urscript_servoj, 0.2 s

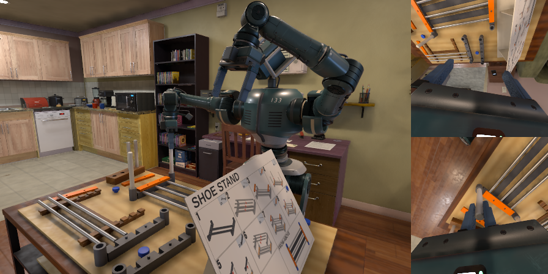R joints 118 70 -112 119 -80 90 -95, 382 -310 186, 1 -1 -100, 62 79 0, 17. L joints 115 22 -78 66 -82 100 -152, 556 100 421, 29 -18 -94, 35 93 -7, 110. Torso joints 385. Base. Camera 1092 443 436, -77 -60 -20, -62 79 0
servoj([2.0643, 1.2235, -1.9580, 2.0711, -1.3970, 1.5644, -1.6638]) # right
rq_move(217) # right
servoj([2.0080, 0.3797, -1.3563, 1.1493, -1.4294, 1.7367, -2.6482]) # left
rq_move(0) # left
set_torso([0.385])
set_base([0.000, 0.000, 0.0000])

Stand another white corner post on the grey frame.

servoj([2.0229, 1.2307, -1.9776, 2.0784, -1.4367, 1.5186, -1.6656]) # right
rq_move(254) # right
servoj([2.0080, 0.3736, -1.3576, 1.1391, -1.4303, 1.7373, -2.6523]) # left
set_base([0.000, 0.000, 0.0004])
